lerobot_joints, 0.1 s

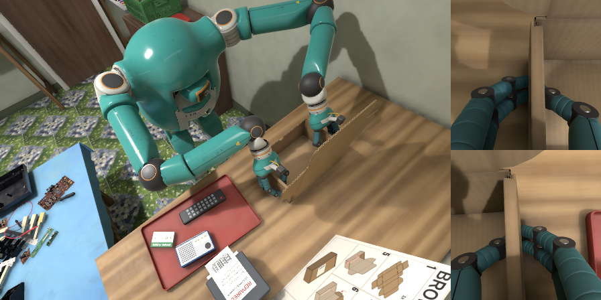R joints 93 31 -60 94 43 -95 165, 598 -11 845, 50 -6 -87, -3 -100 5, 3, tips 0 -21 143, 12 -1 146, -12 -1 145. L joints 101 76 -84 111 -119 62 -23, 597 248 846, 50 1 -87, -4 -100 -4, 3, tips 0 19 144, 12 -2 144, -12 -1 146. Torso joints 403. Base. Camera 795 -241 1523, -53 25 -81, 61 78 -16
{"right_j1.pos": 92.5, "right_j2.pos": 31.4, "right_j3.pos": -59.9, "right_j4.pos": 93.5, "right_j5.pos": 43.2, "right_j6.pos": -95.2, "right_j7.pos": 164.6, "right_grip.pos": 3, "right_thumb_x.pos": 0.0, "right_thumb_y.pos": -21.1, "right_thumb_z.pos": 143.4, "right_index_x.pos": 11.5, "right_index_y.pos": -0.7, "right_index_z.pos": 145.9, "right_middle_x.pos": -11.5, "right_middle_y.pos": -0.6, "right_middle_z.pos": 145.5, "left_j1.pos": 101.1, "left_j2.pos": 75.5, "left_j3.pos": -84.5, "left_j4.pos": 111.1, "left_j5.pos": -119.2, "left_j6.pos": 61.6, "left_j7.pos": -23.4, "left_grip.pos": 3, "left_thumb_x.pos": 0.0, "left_thumb_y.pos": 19.0, "left_thumb_z.pos": 144.2, "left_index_x.pos": 11.5, "left_index_y.pos": -2.0, "left_index_z.pos": 144.4, "left_middle_x.pos": -11.5, "left_middle_y.pos": -1.0, "left_middle_z.pos": 145.7, "t1.pos": 402.7, "forward.pos": 0.0, "left.pos": 0.0, "turn_left.pos": 0.0}

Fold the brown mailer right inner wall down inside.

{"right_j1.pos": 92.6, "right_j2.pos": 31.2, "right_j3.pos": -60.0, "right_j4.pos": 94.0, "right_j5.pos": 43.2, "right_j6.pos": -95.5, "right_j7.pos": 165.0, "right_grip.pos": 0, "right_thumb_x.pos": 0.0, "right_thumb_y.pos": -5.2, "right_thumb_z.pos": 137.9, "right_index_x.pos": 11.5, "right_index_y.pos": -21.7, "right_index_z.pos": 133.0, "right_middle_x.pos": -11.5, "right_middle_y.pos": -19.5, "right_middle_z.pos": 134.1, "left_j1.pos": 101.1, "left_j2.pos": 75.5, "left_j3.pos": -84.4, "left_j4.pos": 111.9, "left_j5.pos": -119.5, "left_j6.pos": 61.7, "left_j7.pos": -22.8, "left_grip.pos": 0, "left_thumb_x.pos": 0.0, "left_thumb_y.pos": 1.0, "left_thumb_z.pos": 136.4, "left_index_x.pos": 11.5, "left_index_y.pos": 19.9, "left_index_z.pos": 130.5, "left_middle_x.pos": -11.5, "left_middle_y.pos": 15.9, "left_middle_z.pos": 136.4, "t1.pos": 402.4, "forward.pos": 17.9, "left.pos": 4.6, "turn_left.pos": 0.1}
